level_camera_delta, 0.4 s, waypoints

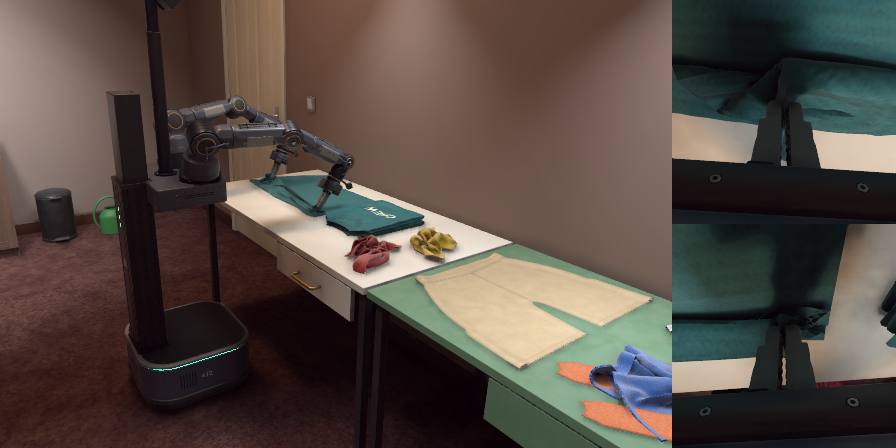R -60 676 2140, -48 82 -33, 56 0 -83, 3. L -309 653 2561, -35 91 -23, 56 0 -83, 4. Base. Camera 1491, 1 33 94, 100 -2 0

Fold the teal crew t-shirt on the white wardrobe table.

R498496499502500498498 L496488499502499497497 B500500500
